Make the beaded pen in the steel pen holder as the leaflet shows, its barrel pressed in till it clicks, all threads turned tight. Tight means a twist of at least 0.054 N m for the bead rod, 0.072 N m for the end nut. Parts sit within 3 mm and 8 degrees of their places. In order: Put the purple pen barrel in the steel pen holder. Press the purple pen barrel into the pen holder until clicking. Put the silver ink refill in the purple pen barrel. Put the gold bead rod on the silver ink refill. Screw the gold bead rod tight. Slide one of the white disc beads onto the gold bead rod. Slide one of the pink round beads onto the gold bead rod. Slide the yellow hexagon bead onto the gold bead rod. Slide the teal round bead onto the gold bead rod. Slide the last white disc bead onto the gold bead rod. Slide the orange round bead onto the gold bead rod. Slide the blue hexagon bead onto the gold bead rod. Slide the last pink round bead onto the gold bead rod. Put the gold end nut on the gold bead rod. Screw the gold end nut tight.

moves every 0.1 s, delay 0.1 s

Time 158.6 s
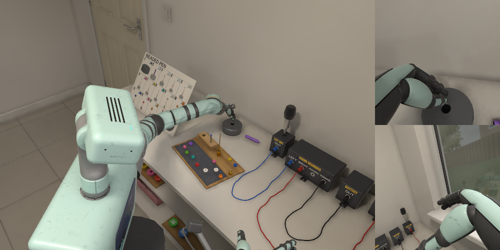C539 R538638330545544578589479460081t513490603i518589604m503590605e448613252 L557728551551586496488502401000t513464605i520457605m506458605e465695495

hold
hold
L501498497500503500500t500498499i499500500m499500500
L504498495500507500500t500507500i500493501m500492501
L508498492500512500500t500516500i501484501m500485500
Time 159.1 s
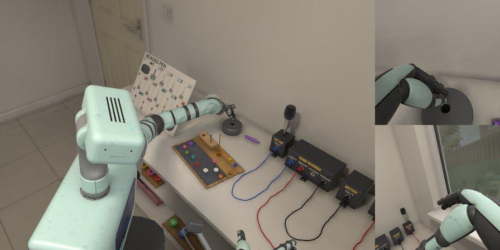C539 R538638330545544578589479460081t513490603i518589604m503590605e448613252 L557729551551586494485502401000t513464604i520456605m506457606e465695495

L510499490499515500500t500518500i500484500m500483500
L511499489499516500500
L512498488499517500500
L512499488499518500500
L513499488500518500500
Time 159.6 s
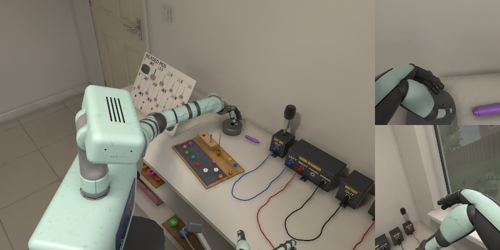C539 R538638330545544578589479460081t513490603i518589604m503590605e448613252 L564729545547586478457501410031t513482604i520439606m506439606e469693495

L514502487500517500500
L514506486499515500500
L511509488500510500500
L507511492
L503507495500501500500
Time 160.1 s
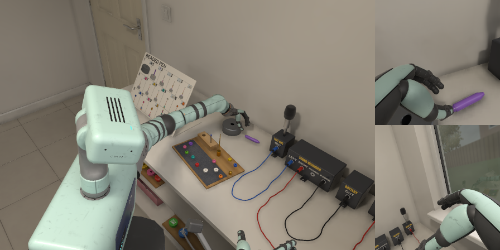C539 R539638330545544578589479460081t513490603i518589604m503590605e448613252 L571733538540586467436500423032t513483604i520439606m506439606e478695492

hold
hold
hold
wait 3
L498497500
hold
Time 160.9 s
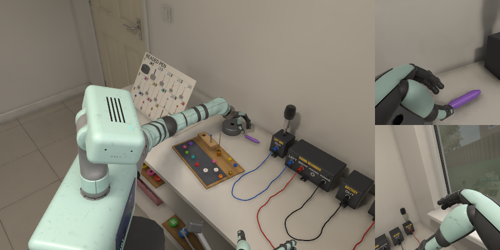C539 R538638330545544578589479460081t513490603i518589604m503590605e448613252 L571735538539586467435500424032t513483604i520439606m506439606e478695492

hold
hold
L502504496
L505510494
L507512493
L507511493
